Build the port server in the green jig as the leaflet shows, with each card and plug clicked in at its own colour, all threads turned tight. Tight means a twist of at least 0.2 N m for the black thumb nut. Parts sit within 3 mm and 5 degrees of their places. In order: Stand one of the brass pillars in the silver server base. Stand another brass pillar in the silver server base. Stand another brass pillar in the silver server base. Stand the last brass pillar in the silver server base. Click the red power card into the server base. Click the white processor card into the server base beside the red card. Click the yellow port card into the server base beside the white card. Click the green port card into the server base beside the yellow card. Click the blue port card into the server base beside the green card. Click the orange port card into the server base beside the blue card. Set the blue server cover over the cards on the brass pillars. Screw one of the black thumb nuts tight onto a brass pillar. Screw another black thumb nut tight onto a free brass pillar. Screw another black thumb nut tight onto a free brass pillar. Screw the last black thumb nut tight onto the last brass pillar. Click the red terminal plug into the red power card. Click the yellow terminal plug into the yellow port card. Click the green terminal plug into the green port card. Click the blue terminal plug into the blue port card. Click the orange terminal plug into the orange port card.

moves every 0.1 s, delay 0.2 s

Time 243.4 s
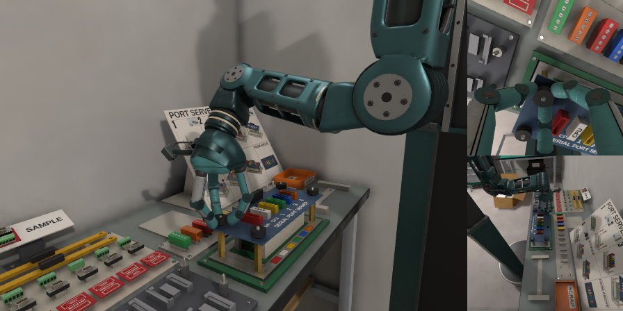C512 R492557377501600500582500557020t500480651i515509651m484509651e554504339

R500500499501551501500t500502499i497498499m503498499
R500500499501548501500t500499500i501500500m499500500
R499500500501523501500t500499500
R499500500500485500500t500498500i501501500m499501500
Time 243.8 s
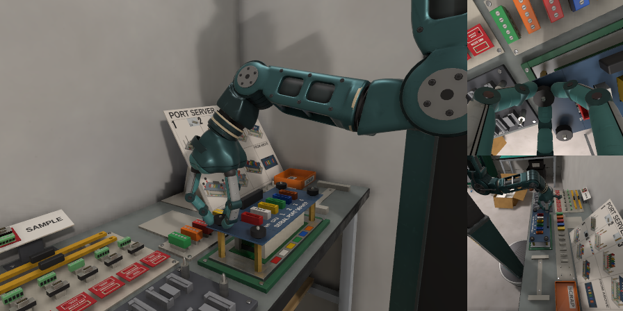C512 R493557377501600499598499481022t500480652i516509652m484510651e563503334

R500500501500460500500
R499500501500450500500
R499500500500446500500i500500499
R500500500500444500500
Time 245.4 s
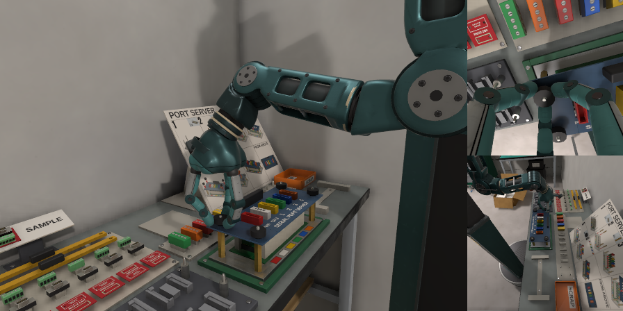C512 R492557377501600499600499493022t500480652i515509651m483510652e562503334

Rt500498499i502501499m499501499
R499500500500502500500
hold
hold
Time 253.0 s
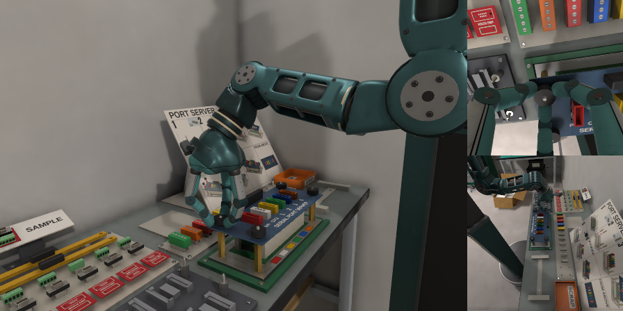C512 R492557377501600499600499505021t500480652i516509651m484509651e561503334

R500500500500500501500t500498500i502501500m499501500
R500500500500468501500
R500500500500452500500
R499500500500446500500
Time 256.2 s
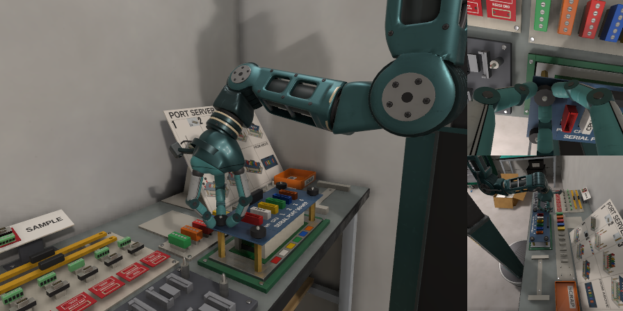C512 R492557377501600500594499533021t500480651i516509651m484509651e557504337

R500499500501545500500t500499500i501500500m499500500
R500499500500514501500t500499500i501501500m499501500
R500499500500478501500t500499500
R500500501500457500500
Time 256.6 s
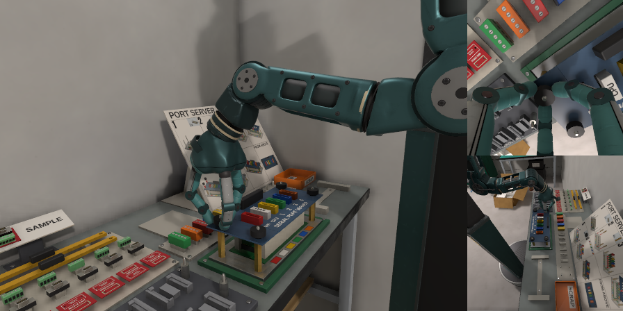C512 R492557376501600500594499467024t500479651i517510651m482510652e563503334

R500501500500448500500
R499500500500445500500
R499500500500445500500
R500500501500445500500t500498501i502501501m499500501
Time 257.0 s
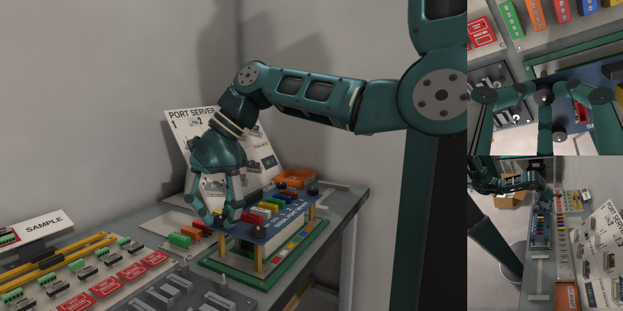C512 R492557376500600500595500531026t500478651i518510651m482510652e556504338

R500500501500444500500t500503499i496498499m505497498
R500500500499469499500t500508497i490494496m511494495
R500500500499513499500t500511496i486492494m514492493
R500500500500544500500i488493494
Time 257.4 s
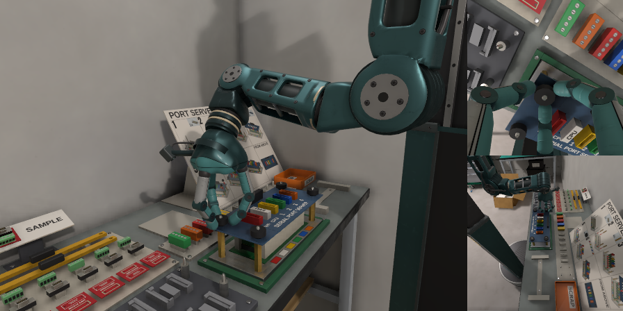C512 R492557377499600501545500589024t500478651i517510651m483510651e547504346

R501499500500554500500
R501499500500555500500
R500500500500556500500
R500500500501554500500t500504498i495497497m506496497
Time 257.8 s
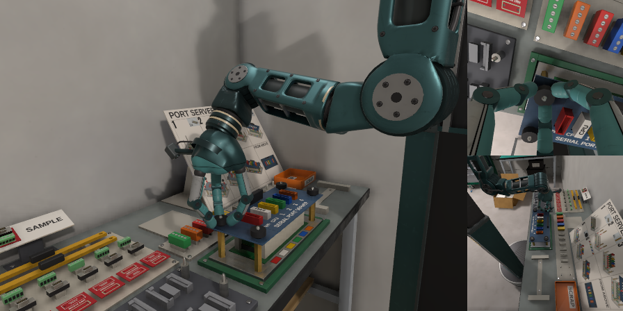C512 R492557377501600500588500547021t500480651i515509651m484509651e556504338

R501500500501549500500t500499500i500500501m501500500
R500499500501542500500i501500500m499500500
R499500500501525501500t500499500i501501500m499501500
R499500500t500499500
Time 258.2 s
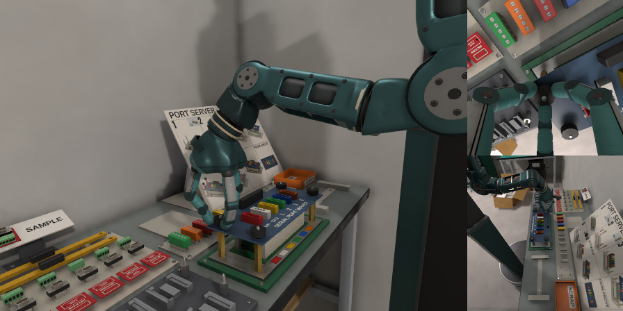C512 R492557377501600499596499472023t500479651i516509651m483510652e563503334

R500500500500501500500t500499500
Rt500501500
R500500499500496500500t500501500m501499499
R500500499500479500500
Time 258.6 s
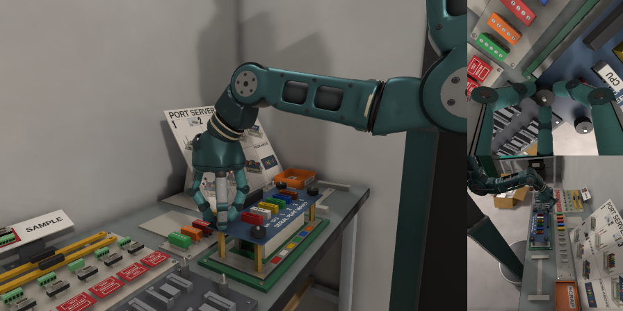C512 R492557377500600500591500458026t500478651i517510651m482511652e564503334

R500500500500461499500
R500500500499451500500
R500500500499447500500
R499500501500445500500
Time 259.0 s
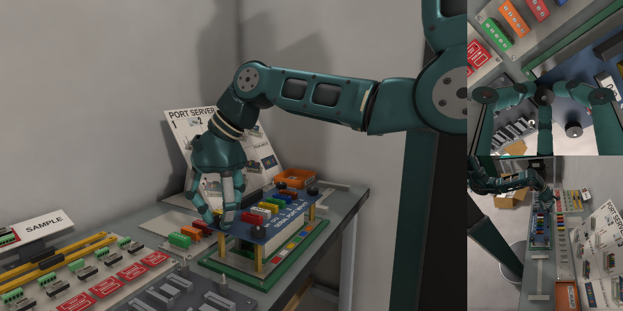C512 R492557376501600500600499497025t500478652i517510651m482510651e560503335

R499500501500444500500t500500501i502501501m499501501
R500500500500445500500t500499501i500500501
R500500500499448500500t500504498i494497498m505497498
R500500500499477500500t500510496i488493494m512493495
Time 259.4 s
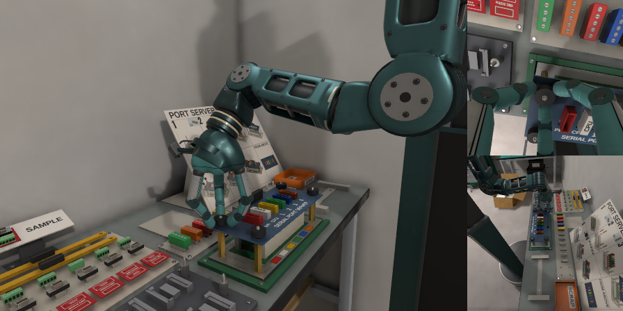C512 R492557377500600501570499571026t500478652i518511652m482511652e550504343

R500500500500515500500t500511495i486492492m514492493
R500499500500540499500t500506498i491495496m509495496
R500499500500551500500m508496497
R500500500500555500500i491495496m509495496
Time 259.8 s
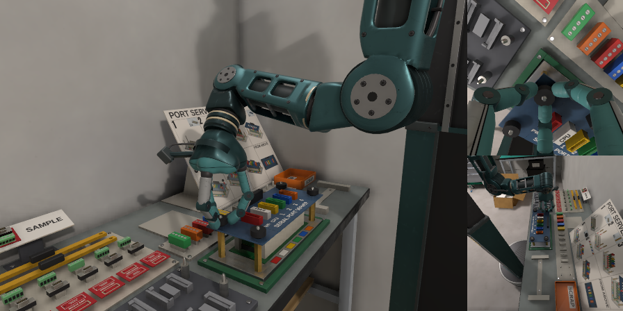C512 R492557377500600500560500580021t500481651i516509651m484509651e550504343

R500500499500555500500i492495496m508495496
R500500500501552500500t500503499i497498498m503498498
R500500500501550500500t500499500i501500500m499500500
R500499500501529501500
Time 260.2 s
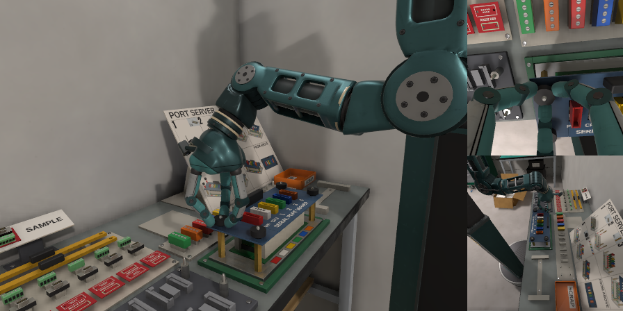C512 R492557377501600499599499511021t500480651i516509651m484509651e560503335

R500499500500493501500t500498500i501501500m499501500
R500500500500465500500
R499501500500451500500
R499501500500446500500
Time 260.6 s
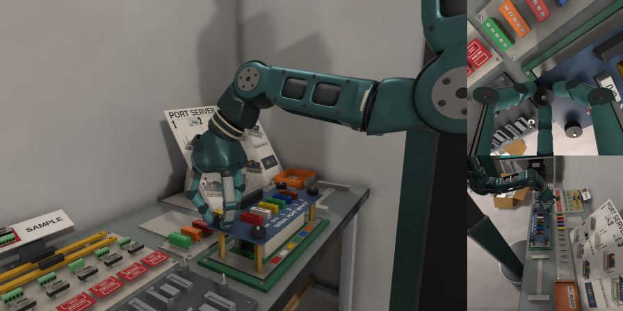C512 R493557377500600500600500492025t500478652i518510651m482510651e560503335

R499500500500445500500
R500499500499445500500t500503501i499499501m502499501
R500499500499445500500i502501501
R500500500500466500500t500499500i499500500m500500501
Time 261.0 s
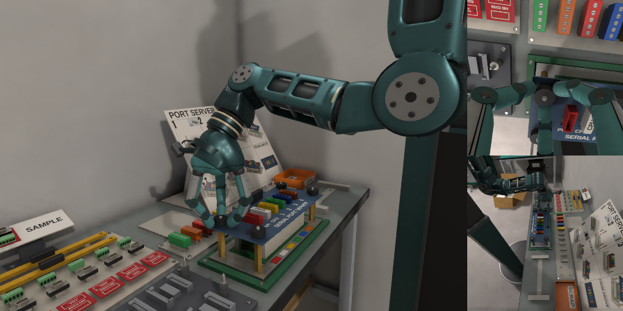C512 R492557377500600501574499567026t500478652i518510652m482510651e551504343

R499500501500504499500t500504498i493496497m506497497
R500500501500534499500t500508496i488493494m511493494
R501500500500549500500t500510495i487493493m513492492
R500500500500554500500t500506497i493496496m509495495
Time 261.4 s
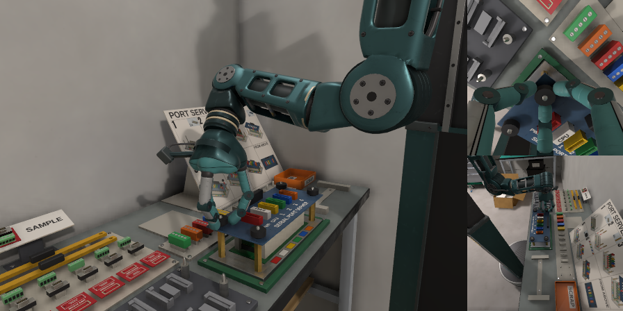C512 R492557377501600500556500583023t500479652i516509651m483510652e550504344

R500499500500555500500t500507497i491495496m509494495
R500499500501554501500t500504499i495497498m505497498
R500499500501551501500t500500501i499500500m501500500
R500499500500538501500t500499500i501500500m499500500
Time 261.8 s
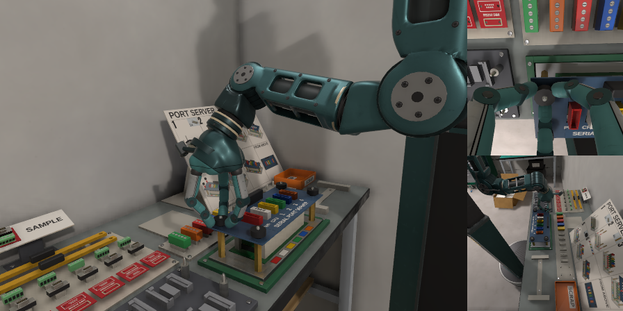C512 R492557377501600499598499517021t500480651i516509651m484509651e559503335

R500500500500504501500t500499500i501501500m499501500
R500500500500472500500t500499499
R500500500500454499500
R499500500500447500500i501500500
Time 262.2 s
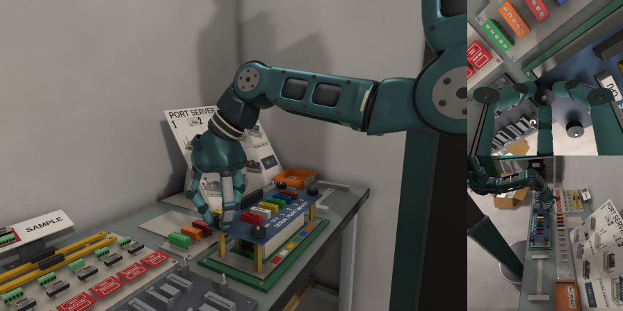C512 R492557377500600500599500488025t500478652i517510651m482511652e561503334

R499500500500445500500
R500500500500444500500t500502501i502501501m502499500
R500500500499444500500
R499500500499457500500t500503501
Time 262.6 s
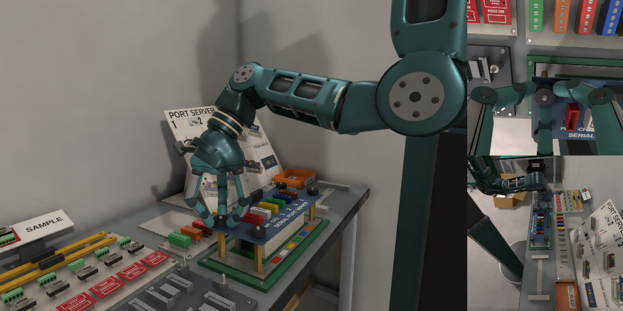C512 R492557377500600501579499562026t500478651i518510651m482511652e552504342

R499500500499493499500t500503499i494497498m505497498
R500500501500527499500t500507497i488493495m511494495
R501500500500546500500t500506497i490494496
R501499500500553500500i493496497
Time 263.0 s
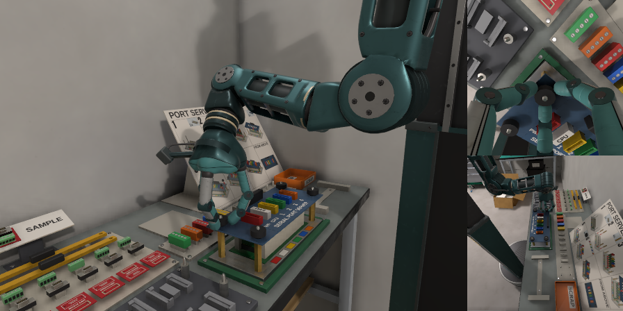C512 R492557377501600500552500586023t500480652i517510652m483510652e549504345

R501499500500555500500t500506497i491495496m510494495
R500500500501555500500t500505498i494497497m507496497
R500499500501552500500t500501499i499499499m502499499
R500499500501545501500t500499500i501500500m499500500
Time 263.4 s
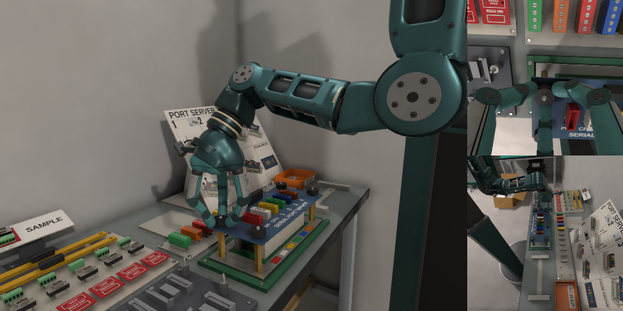C512 R492557377501600499597499523021t500480652i516509652m484509652e558503336

R500499500501514501500t500499500i501501500m499501500
R500500499500480501500t500498500i502501500m499501500
R500501500500458500500t500498500i502501500m498501500
R499500500500449500500t500498500i502501500
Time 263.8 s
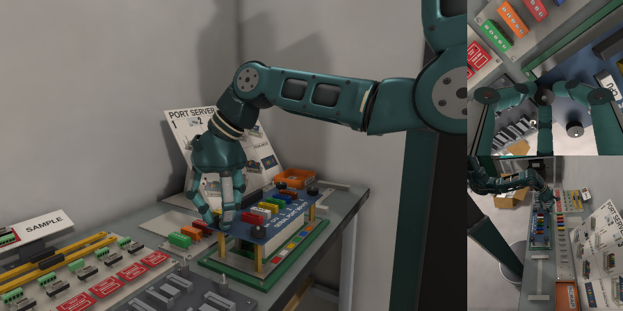C512 R492557377500600500599500484025t500479652i518510652m482510652e561503334

R499500500500445500500
R500500501500444500500t500501500i499500501m502499500
R500500501500445500500t500501500i499500500m502499499
R499500500499447500500t500505499i494497498m506496498
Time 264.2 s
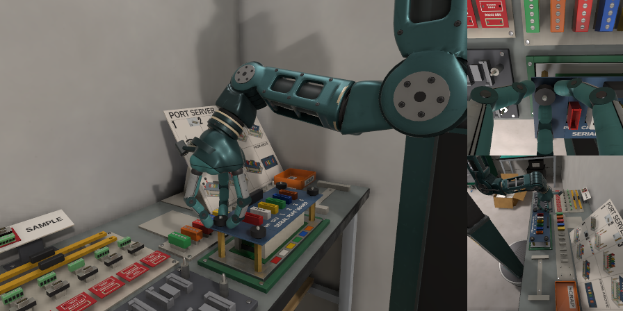C512 R492557377500600501582500557029t500476652i520511652m481511652e552504341

R499499500499466499500t500509497i489494495m511493495
R499499500500487499500t500511495i486492493m514492492
Rt500509496m514492493
R500499500
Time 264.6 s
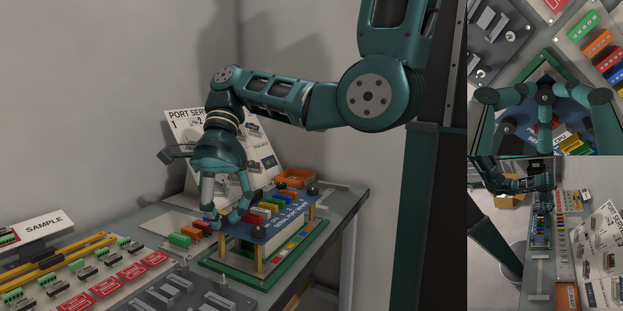C512 R492557377500600500534500594021t500481651i516509651m484509652e546503347

R500499500500503500500
R499499500500515500500t500504498i492496496m509495496
R500499500500530500500
R500500500500543500500
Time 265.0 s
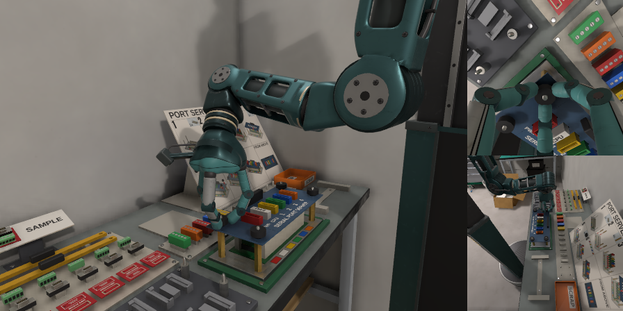C512 R492557377500600500537500593021t500481651i516509651m484509652e547504347

R500500500500551500500
R500499500501554500500t500506498m510494495
R500500500501555500500t500505498i493496497m509495496
R500500501501552501500t500502500i497498499m503498499
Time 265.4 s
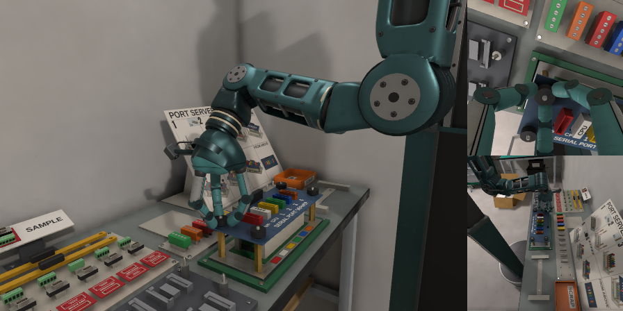C512 R492557377501600499587499550021t500480651i516509651m484509652e555504338

R500499501500549501500t500499500i501500500m499500500
R500499500500526501500t500499500m499501500
R500500500500491501500t500498500i502501500m499501500
R500501500500464500500
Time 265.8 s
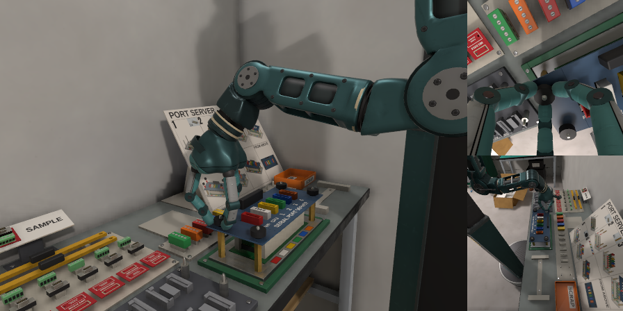C512 R492557376500600499598500479024t500479652i517510652m482510653e562503334

R500501500500451499500
R499500500500446500500m499501500
R499499501500445500500t500499501i501501501m501500500
R499499501500445500500t500501501i500500501
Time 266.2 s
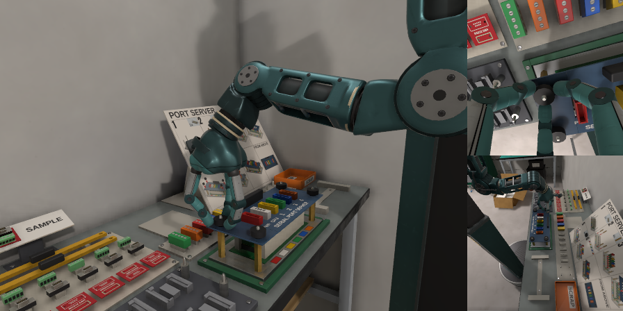C512 R492557376501600500594499533027t500477652i518511652m482511652e555504338

R500500500499445500500t500504498i495497498m506496497
R500500500t500503500i498499500m502499500
R500500500500507500500t500503499i497498499m503498499
R500500500500535500500t500507498i493496497m508495497
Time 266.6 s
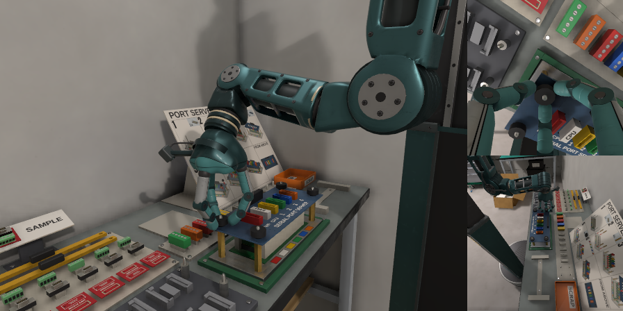C512 R492557377500600500543500590023t500479652i517510652m483510652e547504346

R501500500500549500500t500509496i490494495m512493494
R501500500500554500500
R500500500500555500500
R500500500500553500500t500504499i495497498m505497498
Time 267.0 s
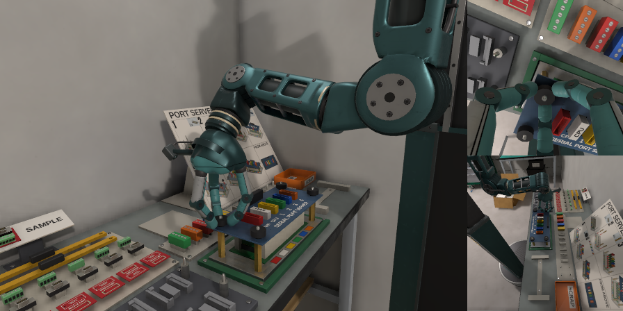C512 R492557377501600500583500555021t500480652i516509651m484509652e555504339

R500499500501551500500t500499500i501500500m499500500
R500499500501536501500t500499500
R499500500501502501500t500499500i502501500m499501500
R499500500500471500500t500498500i503501500m499501500
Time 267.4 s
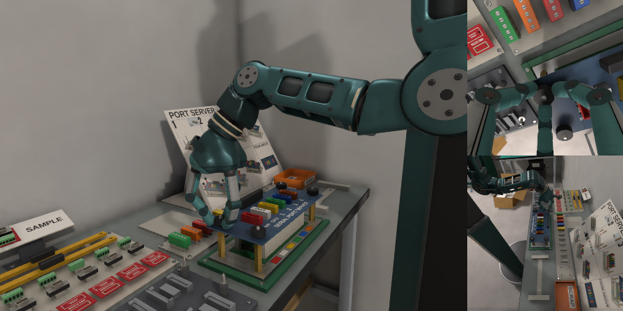C512 R492557377501600499598499482023t500479652i517510651m483510652e562503334

R499500500500454500500
R499500500500447500500m498501500
R500500500500445500500t500499500i501501501m498501500
R500500500499445500500t500504500i498499501m502499500
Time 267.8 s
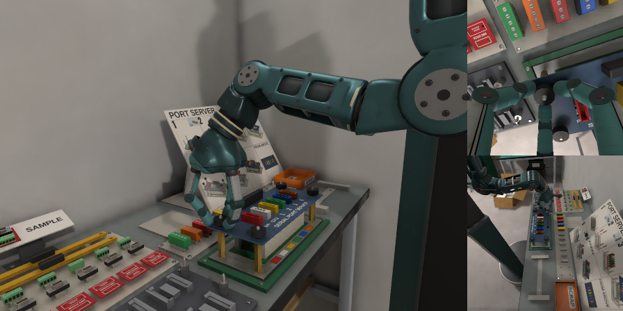C512 R492557377500600500596500527028t500477652i519511651m481511652e556504337

R500500500499444500500i497498501
R500500501500459500500t500503499i496498498m505497498
R500500500500495499500t500507497i491495496m510494496
R500500500500528499500t500511495i487493493m514492493
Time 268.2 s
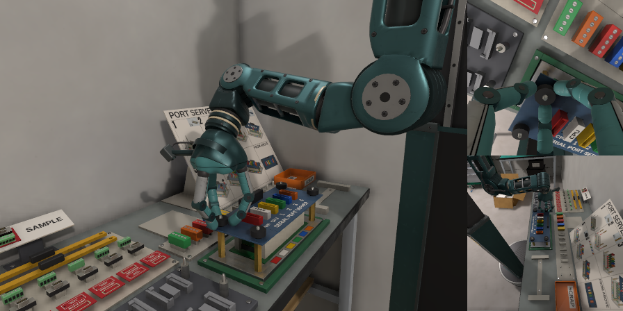C512 R492557377499600500547500588024t500479653i518510653m482510652e547504346

R501499500500546500500t500511495m514492493
R501499500500553500500t500509496i490494495m512493494
R501499500500556500500t500510496i489493494m514492493
R501499499500555501500t500506498i493496497m508495496
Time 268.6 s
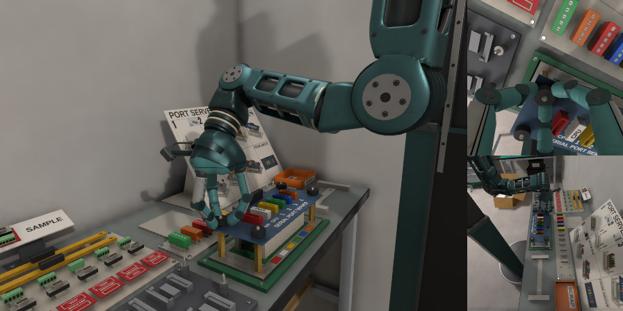C512 R492557377501600500579499561021t500481652i516509651m484509652e554504340

R499499500501552501500t500501500i499499500m501500500
R499500501501544501500t500500499i501500500m498501500
R499500501501513501500t500499499i501501500m498501500
R500500500500479500500t500499499i502501499m498501499
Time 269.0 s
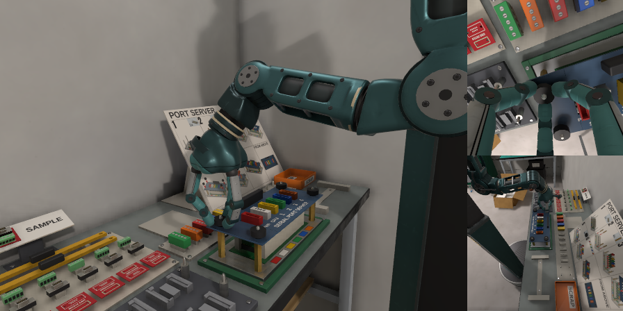C512 R492557376501600500599499487023t500479653i516509652m483510652e562503334

R500500500500458499500t500498500m499501500
R500501500500449500500
R500500500499445500500i501501500m499501500
R499500500499444500500t500501501i500500502m501499501
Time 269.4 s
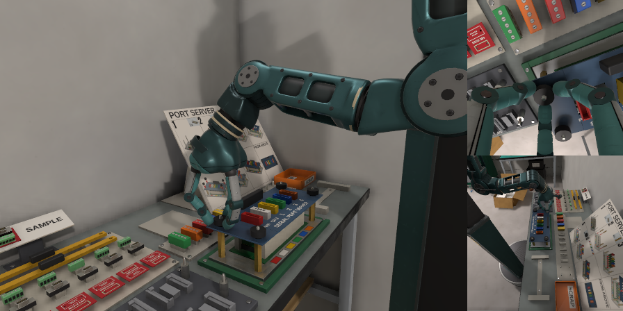C512 R492557377501600500598499521027t500477652i518510651m481511652e557504337

R499500500500445500500t500504501i498499502m503498501
R500499500500449500500t500502500i500500501m501500500
R500500500499468500500t500504499i495497498m505497498
R500500500499489499500t500502500i498499500m501499500
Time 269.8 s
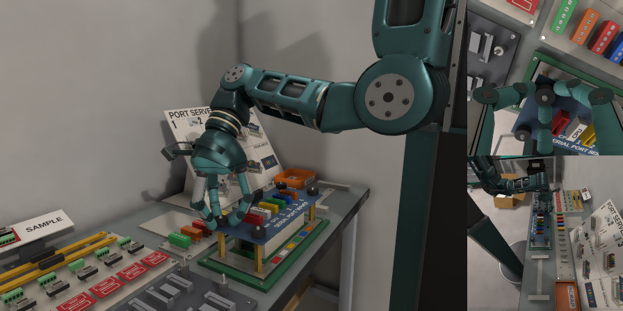C512 R492557377500600501551499586025t500479653i518510653m482510653e547504346

Rt500504499i496497499m504498499
Rt500508497i491495496m509495496
R500500500500504500500t500512494i485491492m515492492
R500500500500523500500t500517491i478487486m521488487
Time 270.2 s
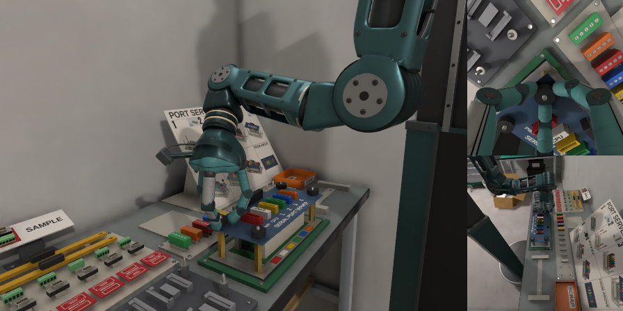C512 R492557377500600500534500594023t500480653i517510653m483510653e546503348

R500500500500544500500t500518490i477487485m523487485
R500500500500553500500
R500499499501555500500
R499499499501556500500i479488487
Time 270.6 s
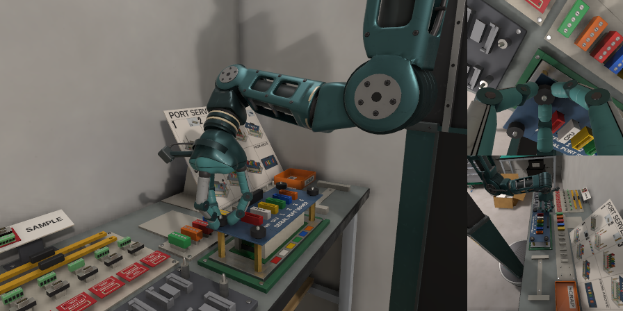C512 R492557377501600500571500571019t500481652i515509651m485509652e552504342

R498499500501552501500m521488487
R499499502501533501500
hold
Rt500516492i478487486m523486485
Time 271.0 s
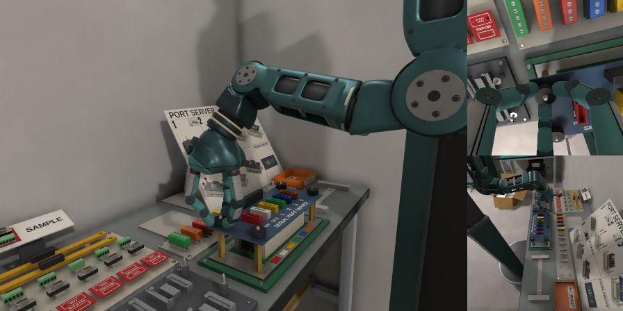C512 R492557377501600500600499503019t500483651i516509652m484509652e560503335

R501500499
R501500499500504500500
R501500499500520500500
R501500499500533500500
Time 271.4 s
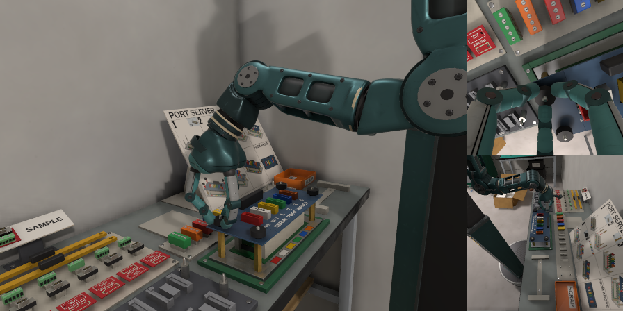C512 R492557377500600500600500499019t500483651i515509652m483510652e560503334

R500500499500525501500
R499500500501511501500i479489488
R498500501
hold
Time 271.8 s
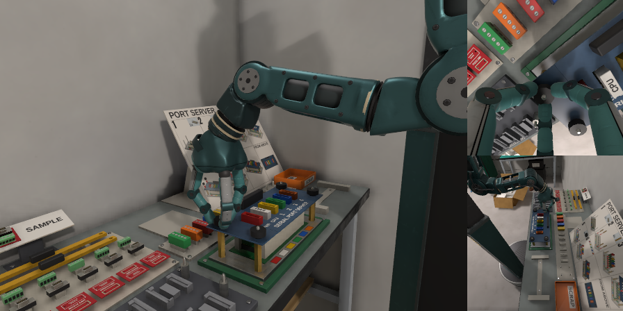C512 R492557376499600499595501467019t500481652i515509651m485509651e564503333

Rt500514493i483491490m517490490
Rt500505498i494497497m506496497
R500499502500501499500t500499500i500500499m499500500
R500499502t500498500i501500500
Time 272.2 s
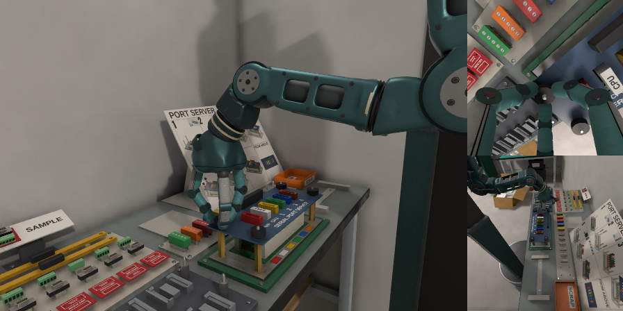C512 R492557376499600500594501466020t500481652i516509652m484509652e564503334

R500498501t500498500m499501500
R500497501t500498500i501501500m499501500
R500496500t500495500i506503500m496502500
R500488500501499499500m495503499
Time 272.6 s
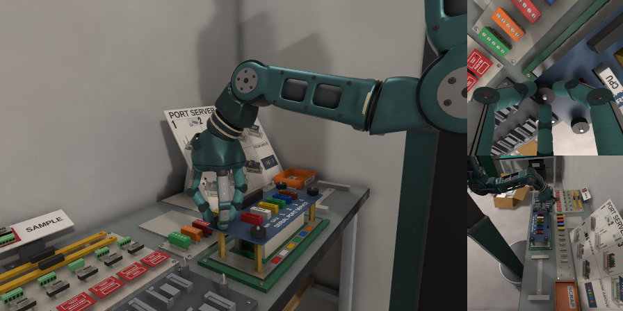C512 R492556377500600500594500466026t500478652i517510652m481511652e563503334

R499480501502498498500t500498500i503502500m497502500
R496479508505497495500t500495500i506503500m494503500
R493484517508495492500t500489500i510506500m491505500
R487493530510494490500t500487500i511507500m489506500
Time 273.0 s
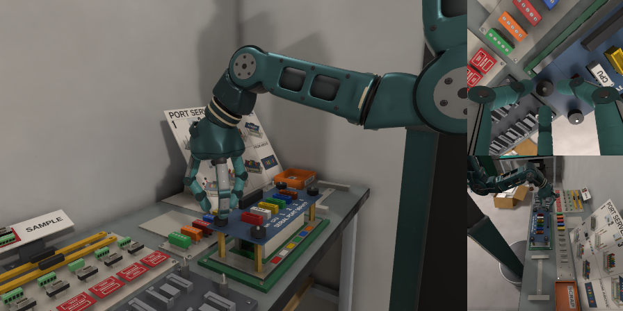C512 R492549378504600504595498468037t500473652i523513652m477514652e561503336

R483502541512493489500
R482507545512493489500
R483510541512493489500
R488518529511493490500
